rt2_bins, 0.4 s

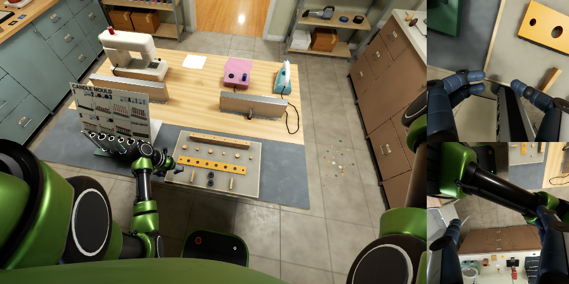R 231 -332 1590, 0 -1 -100, 100 0 0, 126, tips 0 -75 146, 12 74 147, -12 74 147. L 390 293 906, 0 1 -100, 22 -98 -1, 38, tips 0 28 129, 12 -27 131, -12 -27 131. Base. Head 10 59. Camera 97 24 1769, 51 9 -86, 18 -98 1

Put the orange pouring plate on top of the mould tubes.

0 129 123 127 128 128 128 0 128 128 128 128 128 128 128 128 128 129 125 129 129 128 128 177 128 128 128 128 128 128 128 128 128 144 56 128 128 128
